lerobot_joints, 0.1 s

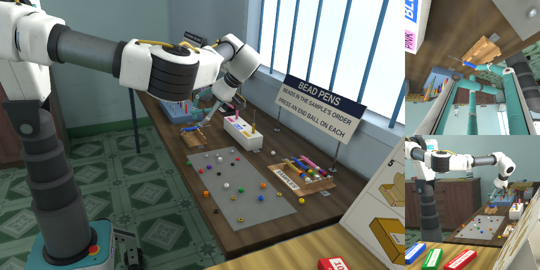R joints 76 21 -81 79 110 -85 -140, 527 55 68, -45 39 -81, -88 -34 33, 46, tips 0 53 154, 15 9 199, -15 9 199. Torso joints 346. Base. Camera 332 -883 506, 19 87 -46, 98 -22 0
{"j1.pos": 76.3, "j2.pos": 20.7, "j3.pos": -81.4, "j4.pos": 79.3, "j5.pos": 110.5, "j6.pos": -85.1, "j7.pos": -139.7, "grip.pos": 26, "thumb_x.pos": 0.0, "thumb_y.pos": 53.4, "thumb_z.pos": 154.0, "index_x.pos": 15.1, "index_y.pos": 9.0, "index_z.pos": 199.3, "middle_x.pos": -15.2, "middle_y.pos": 8.9, "middle_z.pos": 199.5, "t1.pos": 345.9, "forward.pos": 0.0, "left.pos": 0.0, "turn_left.pos": 0.0}

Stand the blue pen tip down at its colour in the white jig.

{"j1.pos": 74.9, "j2.pos": 18.0, "j3.pos": -81.3, "j4.pos": 75.2, "j5.pos": 111.2, "j6.pos": -86.3, "j7.pos": -141.3, "grip.pos": 26, "thumb_x.pos": 0.0, "thumb_y.pos": 53.3, "thumb_z.pos": 154.6, "index_x.pos": 14.6, "index_y.pos": 9.4, "index_z.pos": 198.6, "middle_x.pos": -15.3, "middle_y.pos": 8.9, "middle_z.pos": 199.4, "t1.pos": 345.9, "forward.pos": 0.1, "left.pos": 0.0, "turn_left.pos": 0.0}
